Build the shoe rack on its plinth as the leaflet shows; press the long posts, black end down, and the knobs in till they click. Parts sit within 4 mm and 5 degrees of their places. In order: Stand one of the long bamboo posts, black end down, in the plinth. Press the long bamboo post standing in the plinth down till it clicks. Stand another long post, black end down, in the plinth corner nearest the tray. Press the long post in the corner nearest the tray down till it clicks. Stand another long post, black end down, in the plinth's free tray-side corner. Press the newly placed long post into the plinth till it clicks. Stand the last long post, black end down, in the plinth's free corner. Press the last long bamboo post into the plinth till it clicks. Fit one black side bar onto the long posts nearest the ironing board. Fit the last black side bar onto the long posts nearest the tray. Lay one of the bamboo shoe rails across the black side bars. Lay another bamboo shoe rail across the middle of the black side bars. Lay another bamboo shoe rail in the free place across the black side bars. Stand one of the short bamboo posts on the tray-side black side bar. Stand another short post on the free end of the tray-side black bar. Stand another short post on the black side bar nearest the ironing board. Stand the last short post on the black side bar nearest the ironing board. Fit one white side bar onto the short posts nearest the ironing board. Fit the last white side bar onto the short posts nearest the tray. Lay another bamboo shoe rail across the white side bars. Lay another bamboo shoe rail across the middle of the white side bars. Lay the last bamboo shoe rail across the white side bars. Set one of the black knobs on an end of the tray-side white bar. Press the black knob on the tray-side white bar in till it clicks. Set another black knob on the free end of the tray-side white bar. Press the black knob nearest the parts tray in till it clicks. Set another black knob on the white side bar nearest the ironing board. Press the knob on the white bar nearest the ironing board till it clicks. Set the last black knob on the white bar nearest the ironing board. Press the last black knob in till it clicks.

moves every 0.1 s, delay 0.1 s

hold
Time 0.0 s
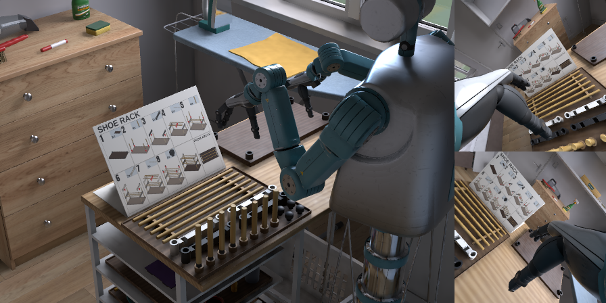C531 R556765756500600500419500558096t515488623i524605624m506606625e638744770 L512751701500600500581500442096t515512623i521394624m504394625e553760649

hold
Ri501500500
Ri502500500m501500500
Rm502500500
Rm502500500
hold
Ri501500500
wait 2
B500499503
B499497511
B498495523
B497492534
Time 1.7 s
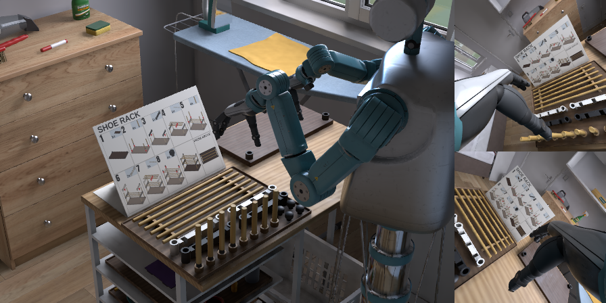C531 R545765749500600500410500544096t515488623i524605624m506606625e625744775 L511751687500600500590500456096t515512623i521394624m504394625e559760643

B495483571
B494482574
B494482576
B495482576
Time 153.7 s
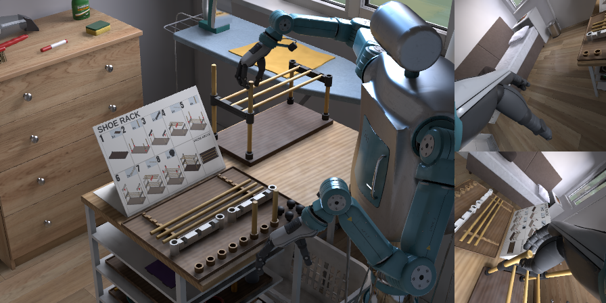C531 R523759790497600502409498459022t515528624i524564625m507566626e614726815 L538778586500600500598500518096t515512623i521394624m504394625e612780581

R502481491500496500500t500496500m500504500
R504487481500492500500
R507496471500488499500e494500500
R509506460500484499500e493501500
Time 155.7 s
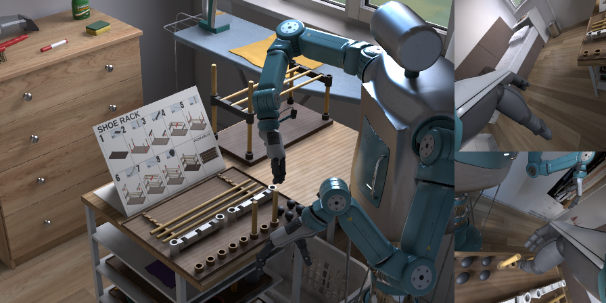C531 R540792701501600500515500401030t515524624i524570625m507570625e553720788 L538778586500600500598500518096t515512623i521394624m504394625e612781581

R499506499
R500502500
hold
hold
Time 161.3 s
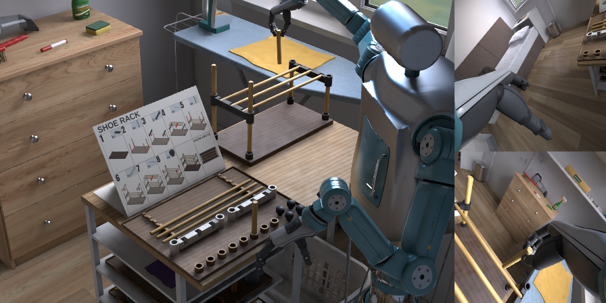C531 R552746869500600499416500554006t515537624i524561626m506555625e621728814 L538778586500600500598500518096t515512623i521394624m504394625e612780581

R526502549501519499500e486491502
R522506542501516499500
R516510533502512500500
R510511522502508500500
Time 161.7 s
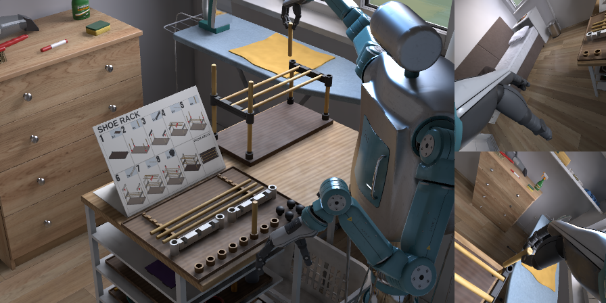C531 R563748888500600499432501573006t515536624i523561625m506554625e616724815 L538778586500600500598500518096t515512623i521394624m504394625e612780581

R505511513501505499500
R501507506
R500504502
R500501500501500500500
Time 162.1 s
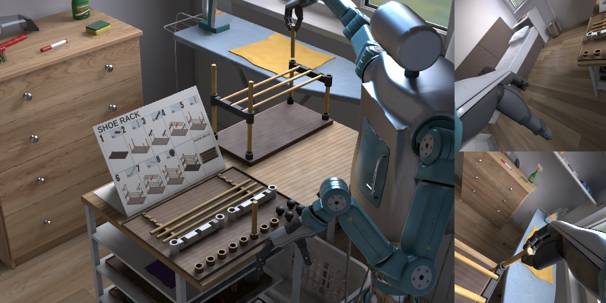C531 R565752893501600500437501577006t515536624i523561625m506554625e613723815 L538778586500600500598500518096t515512623i521394624m504394625e612780581

R500500500
hold
hold
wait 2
R500501500500500501500
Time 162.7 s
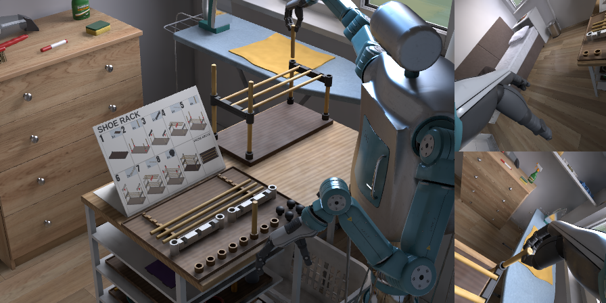C531 R565752893501600500437500577006t515536624i523561625m506554625e614723815 L538778586500600500598500518096t515512623i521394624m504394625e612780581

R501503500
R502505501501500502500
R502506501
R502506501501500502500
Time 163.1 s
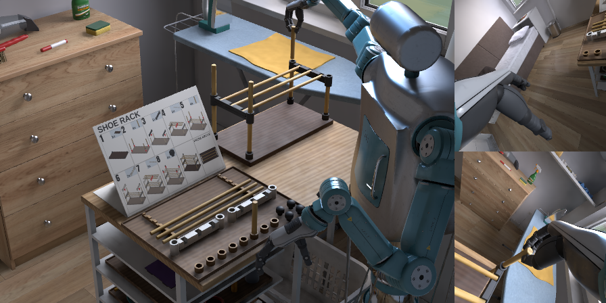C531 R566753893498600501437498577006t515536624i523561625m506554625e615725815 L538778586500600500598500518096t515512623i521394624m504394625e612780581

R501505500
R501505500500500501500
R501506500
R500506500
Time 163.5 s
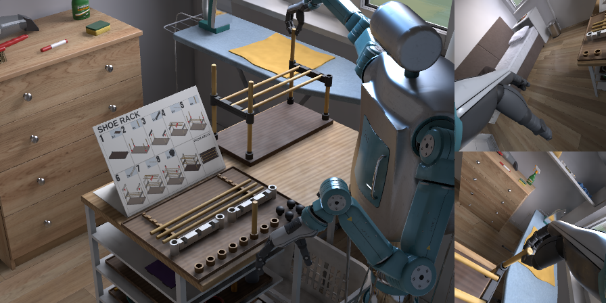C531 R566756894497600502437497577006t515536624i523561625m506554625e617726814 L538778586500600500598500518096t515512623i521394624m504394625e612780581

R500506500
R500506500
R500505500
R500505500
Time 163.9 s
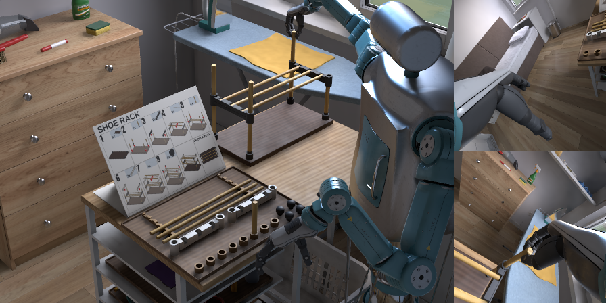C531 R566759894497600502437497577006t515536624i523561625m506554625e618727814 L538778586500600500598500518096t515512623i521394624m504394625e612780581

R500505500
R500504500
hold
R500501500
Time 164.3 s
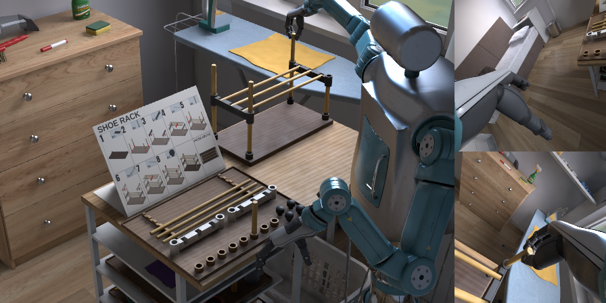C531 R566760893497600502437497577006t515536624i523561625m506554625e618728814 L538778586500600500598500518096t515512623i521394624m504394625e612780581

hold
Rm501500500
R500500500t501504499i500497499m501500500
R500499500t500499500i500501500m499500500
Rm499501500
R500499500t500498500i499501500m500502500
Rt500498500i500502500m500503500
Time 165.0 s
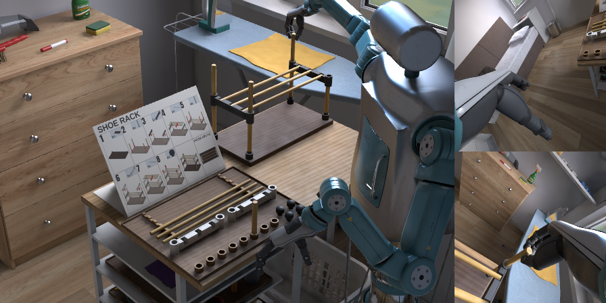C531 R566760894497600502437497577009t515535624i524562625m506555625e618728814 L538778586500600500598500518096t515512623i521394624m504394625e612780581

Rt500497500i500503500m500504500
Rt500495500i500505500m500508500
Rt500495500i500503500m500508500
R500497500i501500500
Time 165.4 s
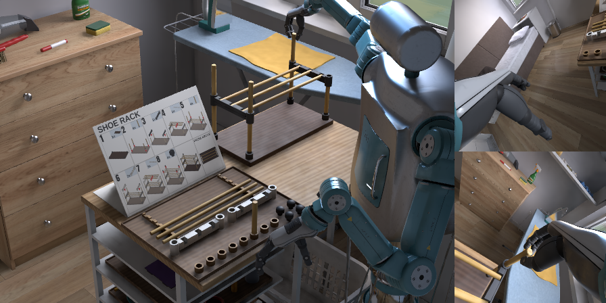C531 R566760894497600502437497577016t515531624i523566625m506560625e618728814 L538778586500600500598500518096t515512623i521394624m504394625e612780581

R500490500i500499500
R498483497t501495500i500503500m501505501
R494479491500499500500
R490479483500498500500
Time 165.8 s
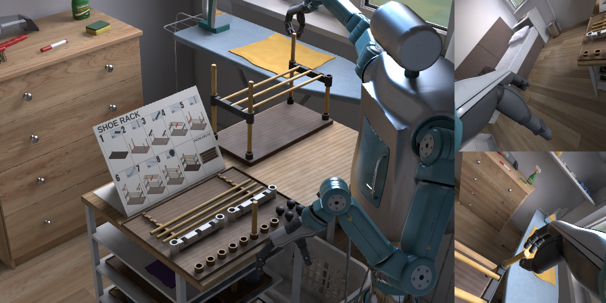C531 R566756893497600502437497577024t515527624i524567625m506567625e618727814 L538778586500600500598500518096t515512623i521394624m504394625e612780581

R487482473500497499500t500499500m500501500
R483486463500496500500
R479491454499496500500
R476495447499495500500e511511497
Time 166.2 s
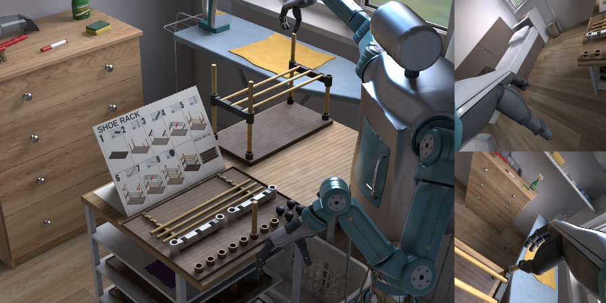C531 R560748882497600502434496575031t515524624i524570625m507570626e622727814 L538778586500600500598500518096t515512623i521394624m504394625e612780581

R475498443499494500500
R475498442499494500500
R475499441499494500500
R475500440499494500500
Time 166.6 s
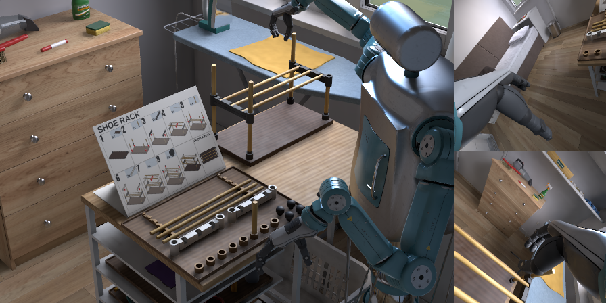C531 R549746858497600502428496569031t515524624i524570625m507570626e627731812 L538778586500600500598500518096t515512623i521394624m504394625e612780581

R475500440498494500500e491498502
R475500440498494499500e486497503
R474500440499494500500e482497503
R475500440499494500500
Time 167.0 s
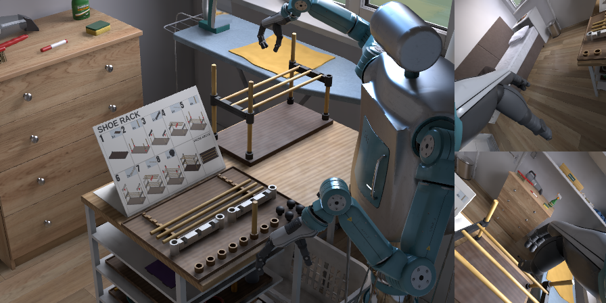C531 R538746832498600501422497563031t515524624i524570625m507570626e624730813 L538778586500600500598500518096t515512623i521394624m504394625e612781581

R477500441499494500500
R477502440499494499500
R477502440499494500500
R479504440499494500500e464489500
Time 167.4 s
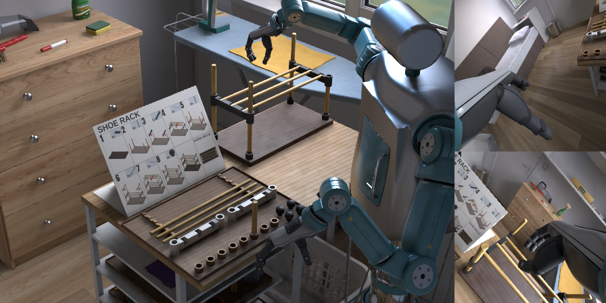C531 R528746806498600501417498556031t515524624i524570625m507570626e614725815 L538778586500600500598500518096t515512623i521394624m504394625e612780581

R482508441500493500500
R484513441500494499500
R485516441499494500500
R488520441499494500500
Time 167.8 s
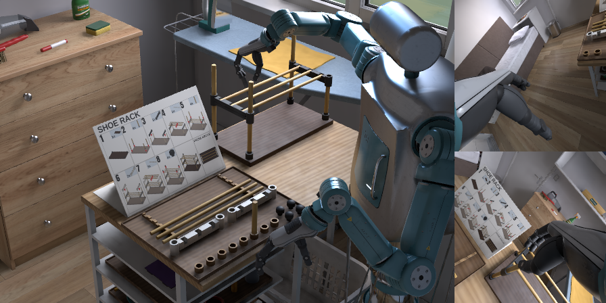C531 R519750780498600501412498548031t515524624i524570625m507570626e597720814 L538778586500600500598500518096t515512623i521394624m504394625e612781581

R490522442499494500500
R491522442500494500500e453491479
R493523441500493500500e451491474
R496523441499493500500e454493470
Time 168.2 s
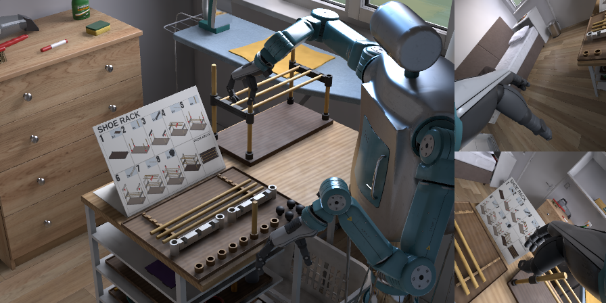C531 R515759755498600501408498540031t515524624i524570625m507570626e577715807 L538778586500600500598500518096t515512623i521394624m504394625e612780581

R501524441499493500500
R505524441500493500500
R509524442500493499500
R512524443499492499500
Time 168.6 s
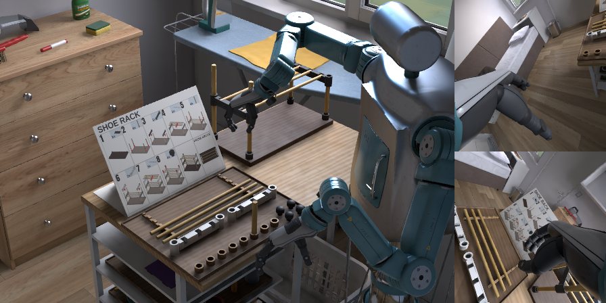C531 R514769729499600500405498530031t515524624i524570625m507570626e557714792 L538778586500600500598500518096t515512623i521394624m504394625e612781581

R513524443499492500500e469510454
R513525444500492500500e472511449
R513526445500493500500e477515449
R512527451499493500500e484518454
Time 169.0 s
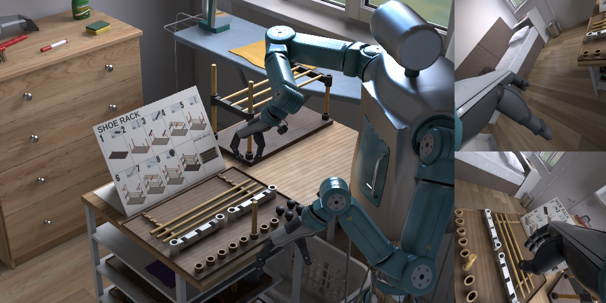C531 R520780704499600500402499519031t515524624i524570625m507570626e543719771 L538778586500600500598500518096t515512623i521394624m504394625e612780581

R509526461499494500500e490517462
R507524473499496500500e495516473
R504520484e498512483
R502514492500499500500
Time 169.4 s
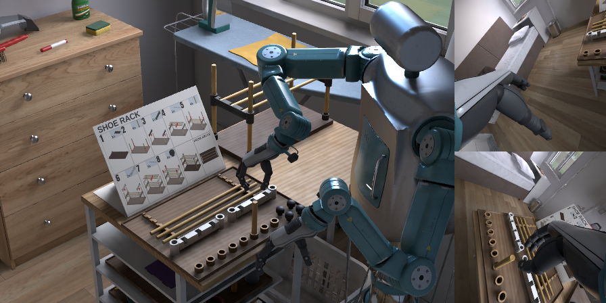C531 R524791686500600500401500511031t515524624i524570625m507570626e537726754 L538778586500600500598500518096t515512623i521394624m504394625e612780581

R500508497
hold
R500501500
hold
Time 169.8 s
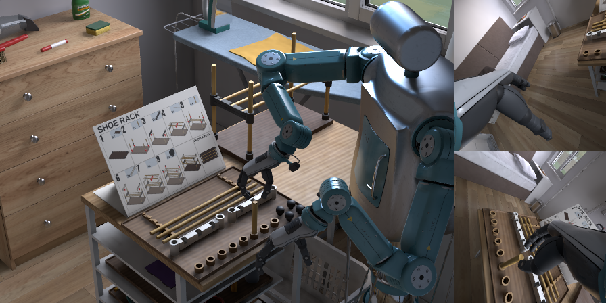C531 R524796684500600500401500510031t515524624i524570625m507570626e537728751 L538778586500600500598500518096t515512623i521394624m504394625e612780581

hold
R500504501
R500508502
R500513502
R500516501t500503500i500497500m500497500
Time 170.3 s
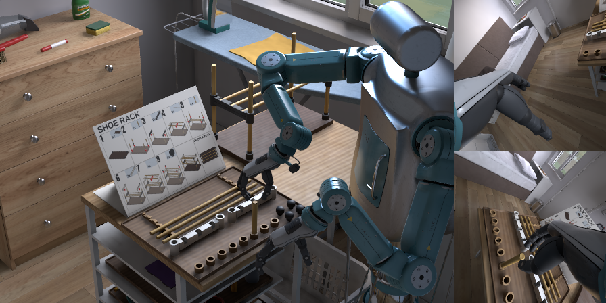C531 R524797684500600500401500510031t515524624i524570625m507570626e537730751 L538778586500600500598500518096t515512623i521394624m504394625e612780581

R500516500t500505500i500495500m500494500
R500514500t500505500i500495500
R500509500t500505500i500495500m500494500
R500505500t500504500i500495500m500494500
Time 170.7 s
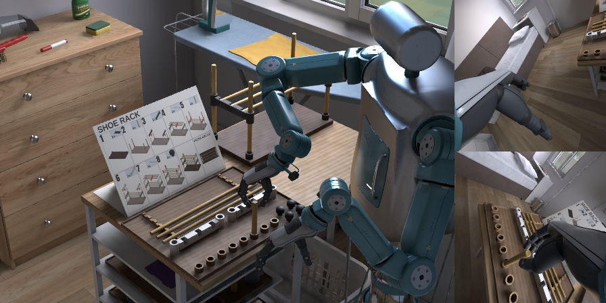C531 R524804684500600500401500510022t515528624i524565625m507565626e538734751 L538778586500600500598500518096t515512623i521394624m504394625e612780581

Rt500504500i500495500m500494500
Rt500504500i500494500m500494500
Rt500504500i500494500m500494500
Rt499500500i500498500m500496500
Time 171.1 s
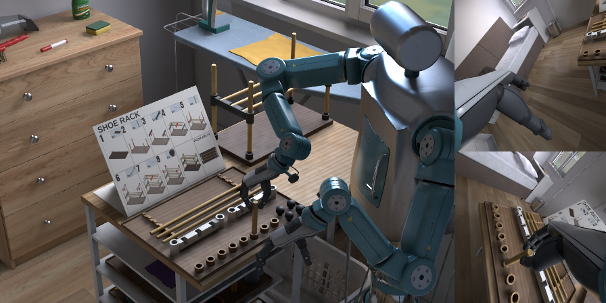C531 R524805684500600500401500510011t515532625i524559626m507558626e538735751 L538778586500600500598500518096t515512623i521394624m504394625e612780581

Rt500505499i499498499m500498499
Rt501509497i499497498m499498497
hold
hold
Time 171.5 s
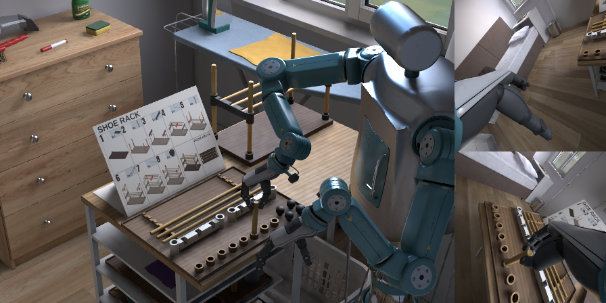C531 R524805684500600500401500510009t515533625i524558626m506556626e538735751 L538778586500600500598500518096t515512623i521394624m504394625e612780581

R500493500
R500485502t500506498i499495498
R498479507500501500500e499486509
R497476515500503499500t500507498e500482516
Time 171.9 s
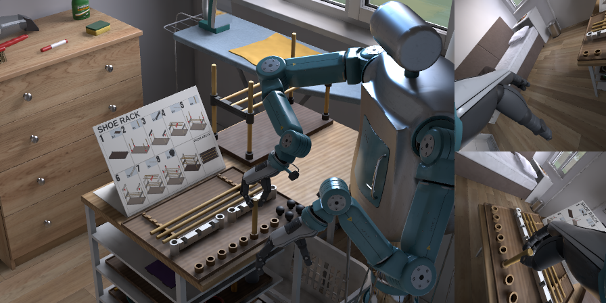C531 R524802684500600500401500510008t516534624i524559625m506556624e538733751 L538778586500600500598500518096t515512623i521394624m504394625e612780581

R495473527500505500500e503481526
R493473538500507500500e508483535
R491473547500510500500t501508498i499495499m500497500e513483544
R490474553500511500500t501509497m500497499e518481546
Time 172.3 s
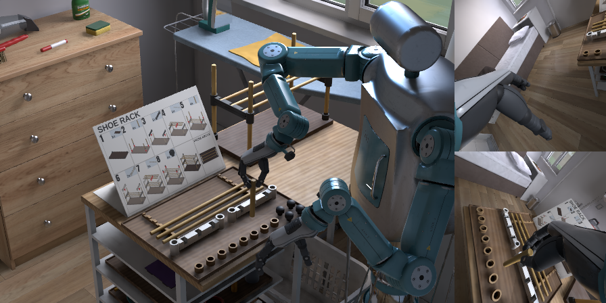C531 R522791696500600500401500517008t515534624i524558625m506556624e539725762 L538778586500600500598500518096t515512623i521394624m504394625e612780581

R490475556500511499500i499494498
R490475557501511499500
R490475558501511500500
R490476558500512500500
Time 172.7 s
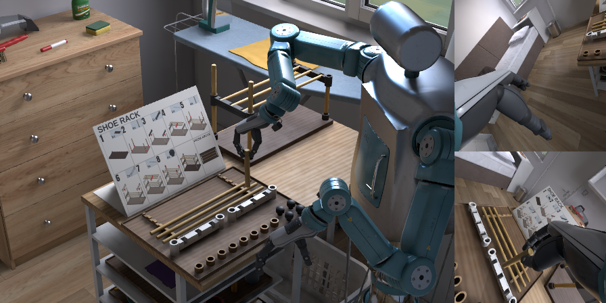C531 R518780720500600499406500533007t515534624i524558625m506556625e550718784 L538778586500600500598500518096t515512623i521394624m504394625e612781581

R491477558500512500500e537491536
R491476558501511500500
R492476558501511500500
R493476558501511500500
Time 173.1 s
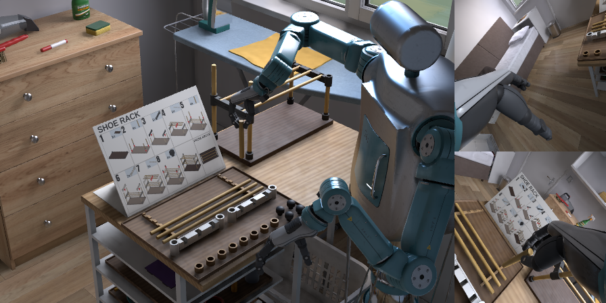C531 R514769745500600499413500549007t515534624i524558625m506556625e566715800 L538778586500600500598500518096t515512623i521394624m504394625e612780581

R493476558501511500500
R494476558500511500500
R495477558500511500500
R498479556501511500500
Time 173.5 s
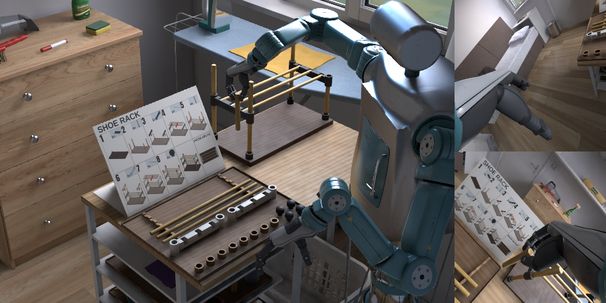C531 R511758771500600499422501563007t515534624i524558625m506556625e581716809 L538778586500600500598500518096t515512623i521394624m504394625e612780581

R503482552501510500500
R508486548501509500500
R516491545501510500500
R523494544500510500500e530510507
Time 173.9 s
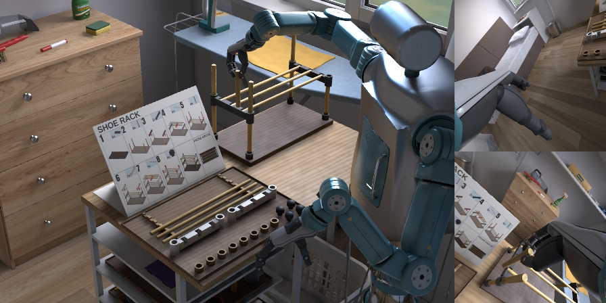C531 R513751794500600499432501574007t515534624i524558625m506556625e592718812 L538778586500600500598500518096t515512623i521394624m504394625e612780581

R531497545500510500500e534515506 Le498501499
R537500547501511500500e538517504
R541502547501512500500
R542503546500512500500
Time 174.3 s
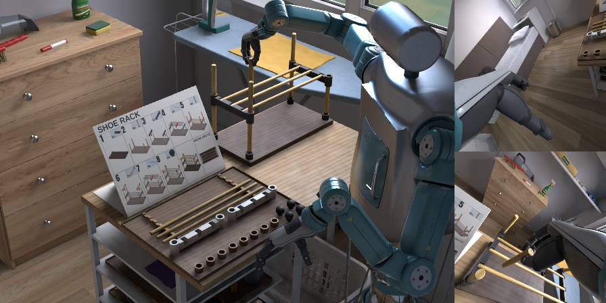C531 R526749814500600500445500583007t515534624i524558625m506556625e606723815 L538778586500600500598500518096t515512623i521394624m504394625e612780581

R543502546500512500500
R544502546500513500500e533514495
R544501546501514500500
R545501545501515499500
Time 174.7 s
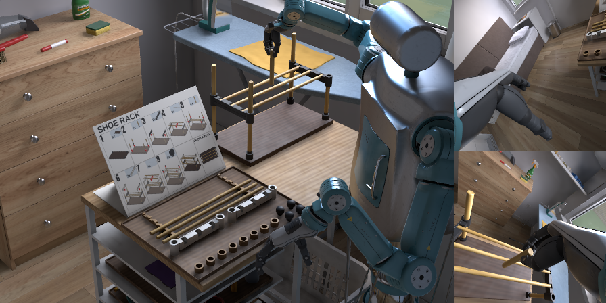C531 R545750834499600499461500592007t515534624i524558625m506556625e623729813 L538778586500600500598500518096t515512623i521394624m504394625e612780581

R546501544500516499500
R545501544500517500500e520504494
R545500543501518500500i498493498e515503495
R544499540501519499500e512501496
